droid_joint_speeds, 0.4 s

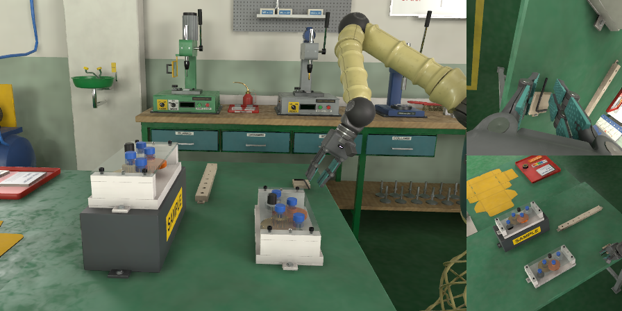R joints 129 34 49 136 -113 -60 14, 606 -90 901, 49 0 -87, 87 3 49, 30. Torso joints 551. Base. Camera 824 1125 1271, 3 -97 -25, -100 -4 2

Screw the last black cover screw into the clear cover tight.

[-0.03, -0.01, -0.02, -0.03, -0.03, 0.02, 0.00, 0.88, 0.000, 0.000, 0.000, 0.000]
